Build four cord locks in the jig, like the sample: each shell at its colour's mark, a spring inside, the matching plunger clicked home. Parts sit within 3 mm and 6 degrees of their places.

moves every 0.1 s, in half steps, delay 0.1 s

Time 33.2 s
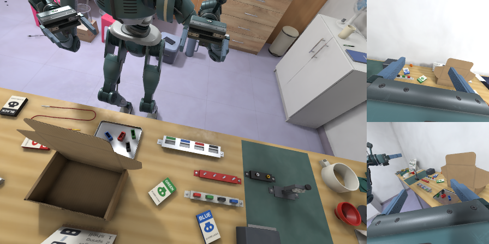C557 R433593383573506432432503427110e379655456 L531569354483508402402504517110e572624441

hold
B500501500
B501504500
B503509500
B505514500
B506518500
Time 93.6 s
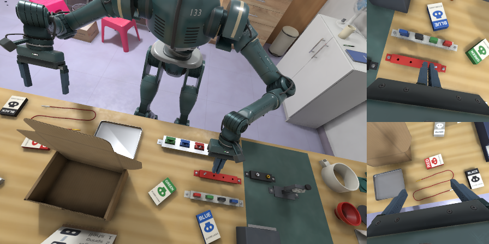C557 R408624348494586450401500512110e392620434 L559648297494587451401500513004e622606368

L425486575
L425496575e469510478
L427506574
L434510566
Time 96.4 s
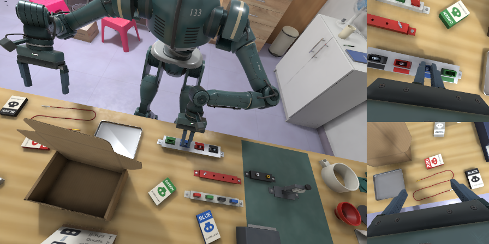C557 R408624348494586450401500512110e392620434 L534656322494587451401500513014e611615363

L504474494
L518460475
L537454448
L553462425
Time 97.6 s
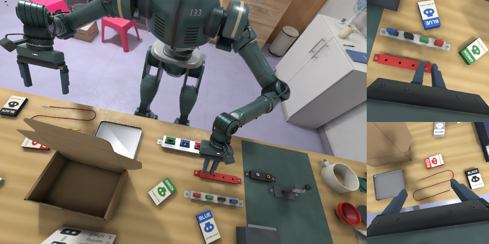C557 R408624348494586450401500512110e392620434 L555654292493587451401500513018e618609365

hold
hold
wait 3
L500510500
L500520500
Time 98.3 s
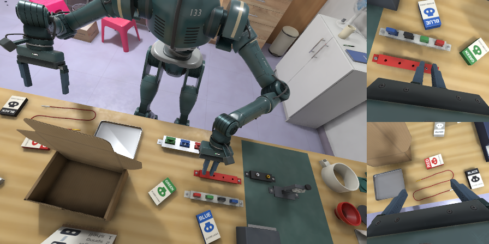C557 R408624348494586450401500512110e392620434 L555654292494587450401500513018e618609365

L500524502
L500518500
L500512500
hold
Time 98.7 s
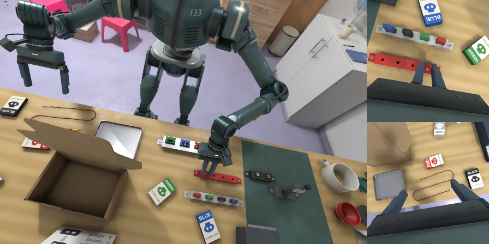C557 R408624348494586450401500512110e392620434 L555658292494587450401500513018e617610366

hold
L500500500500500500482
hold
hold
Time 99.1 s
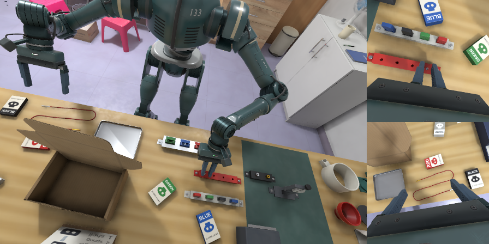C557 R408624348494586450401500512110e392620434 L555659292494587450401500513017e617611366

hold
hold
hold
L500496500
L498482502
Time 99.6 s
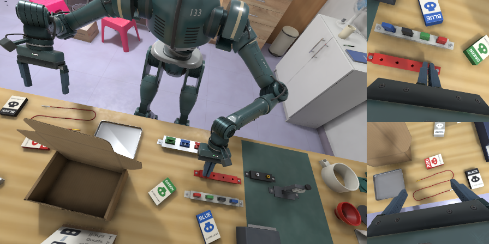C557 R408624348494586450401500512110e392620434 L555659292494587451401500513004e617611366

L496466504
L475452520e497482490
L451446541e487484483
L430458560e475494478
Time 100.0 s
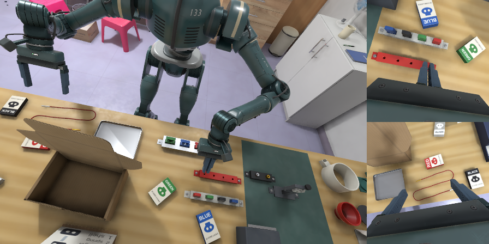C557 R408624348494586450401500512110e392620434 L551651295493587450401500513004e617608365

L419474569
L413488575
L413496575
L415506573
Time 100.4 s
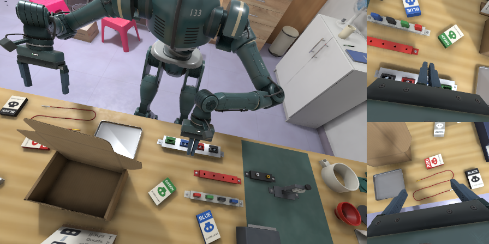C557 R408624348494586450401500512110e392620434 L532646312494587451401500513004e607610359

L422512565
L439516550
L460518534
L481512517
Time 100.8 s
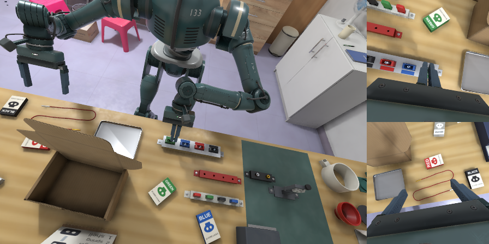C557 R408624348494586450401500512110e392620434 L519648323494587451401500513004e597614356

hold
hold
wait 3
L500502500
hold
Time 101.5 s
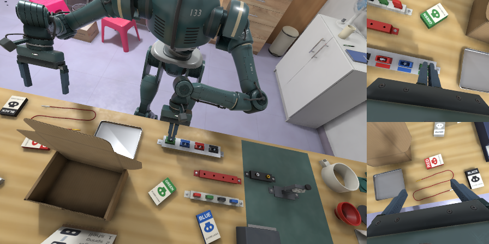C557 R408624348494586450401500512110e392620434 L518649324494587451401500513004e595615356

hold
hold
L500508500
L500518500
L500524500
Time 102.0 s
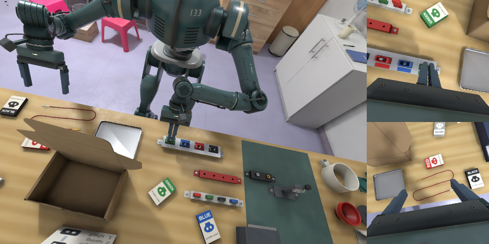C557 R408624348494586450401500512110e392620434 L518651324494587451401500513004e595616356

L500522500
L500522500
L500520500
L500512500
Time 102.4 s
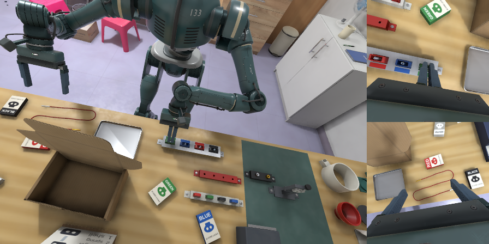C557 R408624348494586450401500512110e392620434 L518656324494587451401500513004e595617357

hold
hold
L500500500498500500510
hold
hold
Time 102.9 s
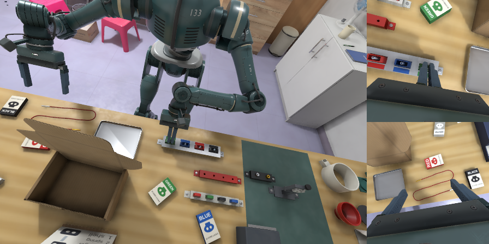C557 R408624348494586450401500512110e392620434 L518656324494587450401500513007e596618357

hold
L500498500500500500524
L502484496
L507470486
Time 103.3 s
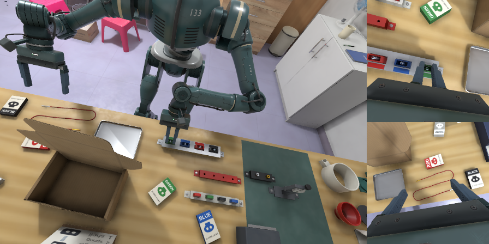C557 R408624348494586450401500512110e392620434 L518656324494586450401500513023e596618357

L520458461
L536458438
L547468419
L552482409
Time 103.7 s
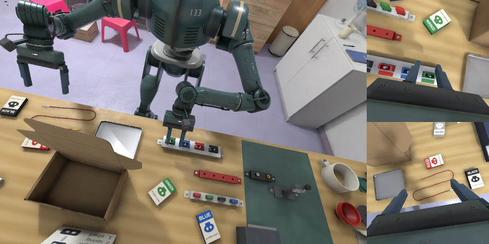C557 R408624348494586450401500512110e392620434 L522649316494586450401500513038e599613356

L552492403
L554498405498500502500
L554500405
L554504405
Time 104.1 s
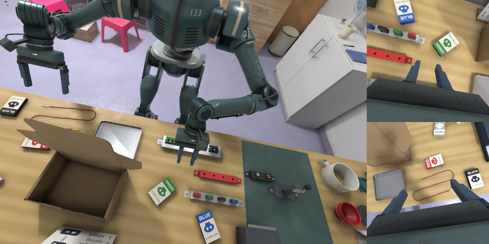C557 R408624348494586450401500512110e392620434 L533646297493586450401500513038e604609357

L548514411498500500500
L541524424
L529530446
L518530467498500500500
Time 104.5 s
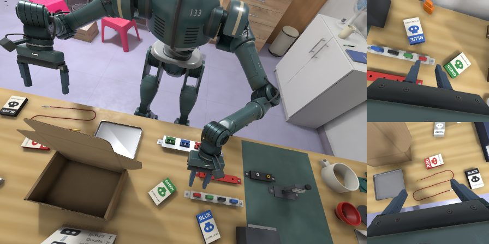C557 R408624348494586450401500512110e392620434 L544649278493586449401500513038e603608356

L507520486
hold
hold
hold
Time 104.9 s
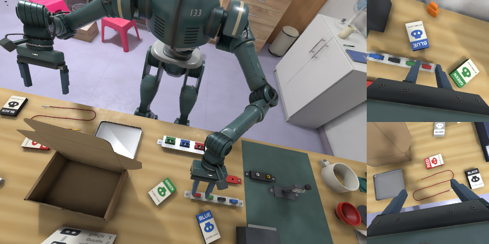C557 R408624348494586450401500512110e392620434 L546653274493586449401500513038e602609356

hold
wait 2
L498516496
L498530494
L498536496
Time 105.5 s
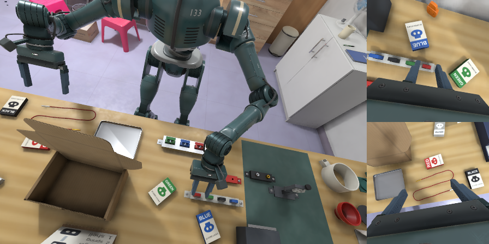C557 R408624348494586450401500512110e392620434 L546654274493585449401500513038e602609356

L500528498
L500516500
hold
hold
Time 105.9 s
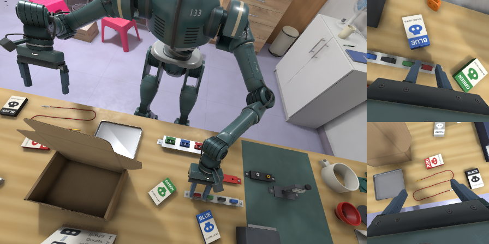C557 R408624348494586450401500512110e392620434 L546660273493586449401500513038e601612356

L500500500500500500462
hold
hold
hold
hold
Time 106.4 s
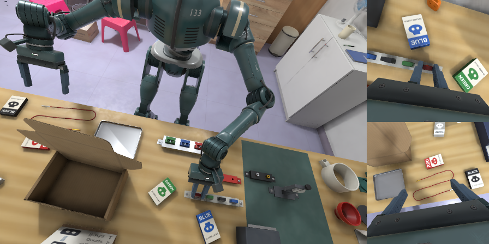C557 R408624348494586450401500512110e392620434 L546660273493586449401500513025e601612356

hold
L500498500
L500484500
L500468502
L502450524
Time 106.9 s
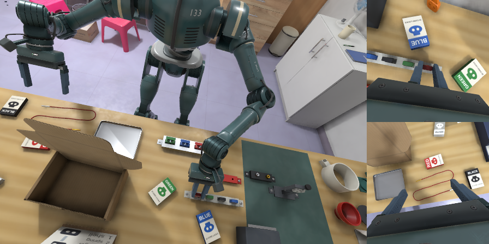C557 R408624348494586450401500512110e392620434 L546658273493585449401500513025e601611356

L505444552e541476511
L507452579
L508468597
L509486605
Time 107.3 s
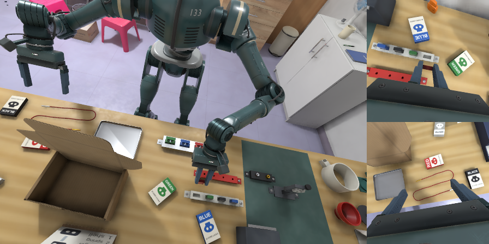C557 R408624348494586450401500512110e392620434 L547647285493585448401500513025e608607358

L509498607
L507508605
L506512597
L505518574
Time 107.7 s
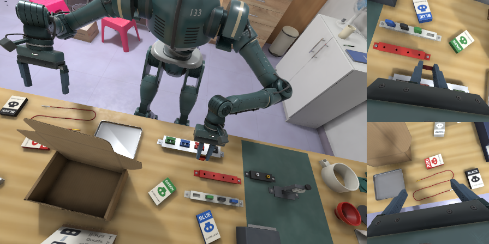C557 R408624348494586450401500512110e392620434 L548647307493585448401500513025e619607366

L503520548
L503514522
hold
hold
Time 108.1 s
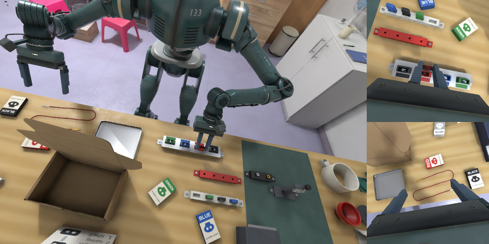C557 R408624348494586450401500512110e392620434 L549650316493585448401500513025e623608370

hold
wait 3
L501500514
L502500526
L502502524
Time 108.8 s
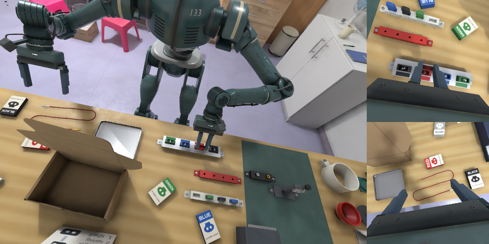C557 R408624348494586450401500512110e392620434 L549650318493585448401500513025e624608371

L501508512
L502516504
L500520502
L500514500
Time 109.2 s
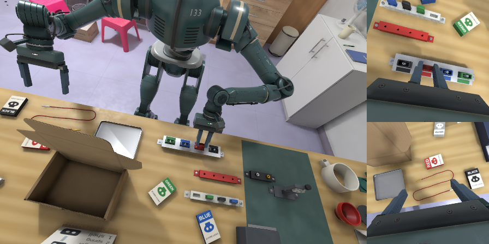C557 R408624348494586450401500512110e392620434 L550652320493585449401500513025e625609372

L500506500
hold
hold
hold
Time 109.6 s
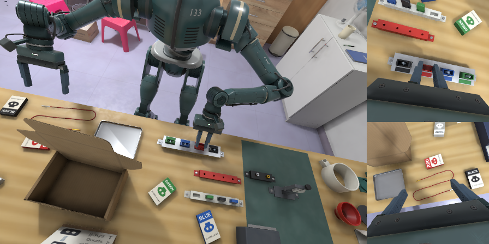C557 R408624348494586450401500512110e392620434 L550653320493585449401500513025e625610372

L500510500
L500520500
L500524500
L500520500e500500500
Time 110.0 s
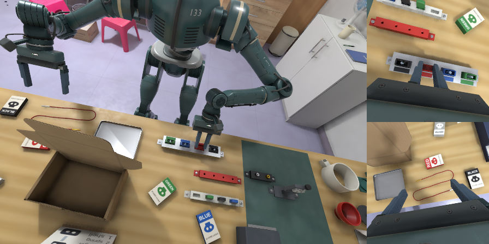C557 R408624348494586450401500512110e392620434 L550656320493586449401500513025e624610372

hold
hold
L500506500
L500498500
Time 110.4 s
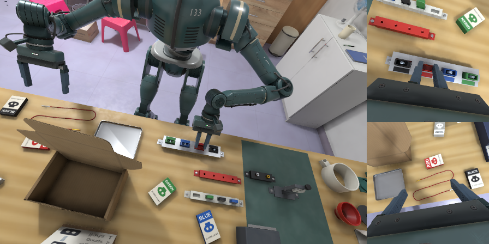C557 R408624349494586450401500512110e392620434 L550656320493585448401500513025e625610372

hold
hold
hold
L498498500500500500511
hold
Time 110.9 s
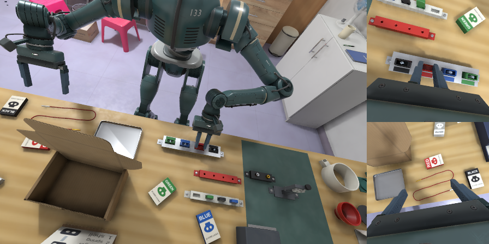C557 R408624348494586450401500512110e392620434 L550656320493586449401500513027e625610372

hold
hold
L502490498
L502474498
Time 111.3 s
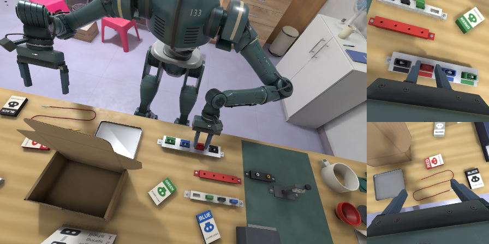C557 R408624348494586450401500512110e392620434 L549656320493586449401500513036e624610372

L507460482
L519456451500500500503
L531462422
L536476406
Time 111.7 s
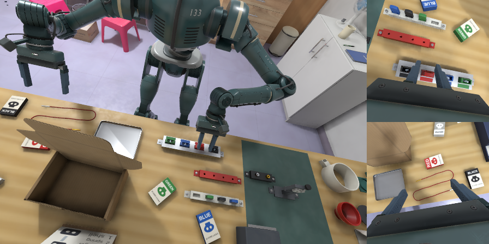C557 R408624348494586450401500512110e392620434 L553647311493586449401500513036e625606371

L538488398
L541494396498500500503
L541500396
L540506398
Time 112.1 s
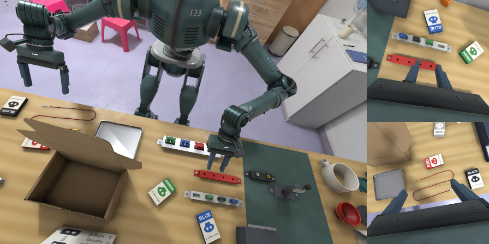C557 R408624348494586450401500512110e392620434 L562645289493585448401500513039e622605367

L536516406
L531528420
L524538439
L514540463
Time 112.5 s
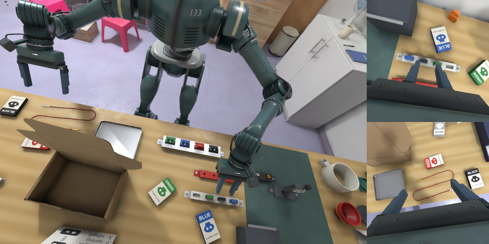C557 R408624348494586450401500512110e392620434 L568649273493585448401500513039e617605363

L507532482
L500516494
hold
hold
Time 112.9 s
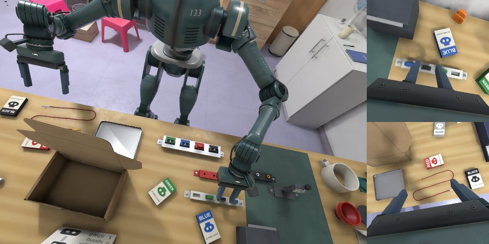C557 R408624348494586450401500512110e392620434 L569655270493585448401500513039e614607362

hold
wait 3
L502510498
L502520498
L502526498
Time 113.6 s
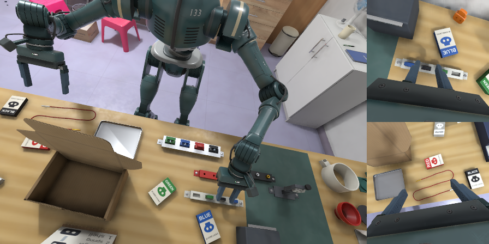C557 R408624348494586450401500512110e392620434 L570656270493585448401500513039e613608362

L500522500
L500514500
hold
L500500500
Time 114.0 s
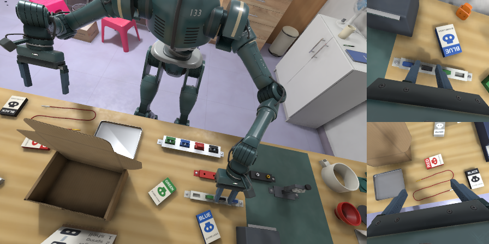C557 R408624348494586450401500512110e392620434 L570660269493585448401500513039e613609362

L500500502502500500461
hold
L500500500500500500500
hold
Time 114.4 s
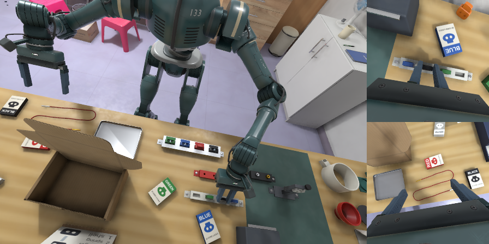C557 R408624348494586450401500512110e392620434 L570660270493586449401500513026e613609362

L500498500
L500484500
L500466504
L496450526e524478507
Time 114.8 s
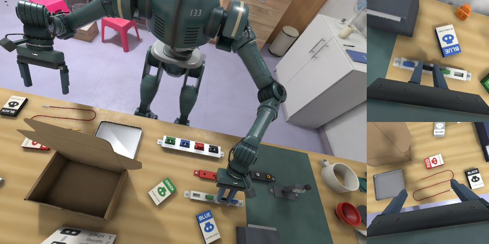C557 R408624348494586450401500512110e392620434 L570656270493585448401500513025e613608362

L495442554e543470521
L493450582e552478533
L492468600e553486541
L489486608e551490545
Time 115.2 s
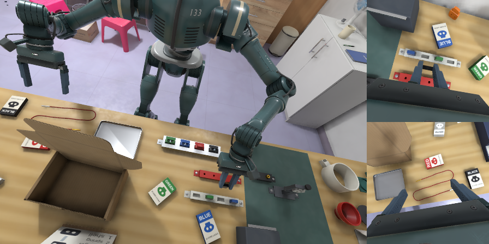C557 R408624348494586450401500512110e392620434 L568646285493585448401500513025e624603368

L489498610
L489508606
L490514598
L491518574
